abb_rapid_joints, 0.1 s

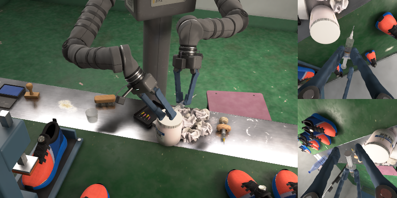R joints 45 44 -27 91 -135 94 58, 658 -273 218, 44 48 -76, -73 -31 -61, 42. L joints 72 -6 -69 75 76 -101 32, 620 -184 221, 45 -24 -86, 86 37 35, 16. Camera 1322 -648 956, -68 32 -66, 40 92 3
T_ROB_R: MoveAbsJ [45.2,43.7,-26.8,91.4,-135.2,93.6,58.0], vmax, fine, tool0;
T_ROB_R: g_MoveTo 41.8;
T_ROB_L: MoveAbsJ [72.2,-5.5,-69.0,74.8,75.5,-101.0,32.0], vmax, fine, tool0;
T_ROB_L: g_MoveTo 15.7;

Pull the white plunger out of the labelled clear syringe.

T_ROB_R: MoveAbsJ [45.8,47.2,-25.4,94.3,-133.2,96.3,58.2], vmax, fine, tool0;
T_ROB_L: MoveAbsJ [71.1,-4.0,-68.2,74.7,76.1,-100.1,31.8], vmax, fine, tool0;
T_ROB_L: g_MoveTo 0.0;
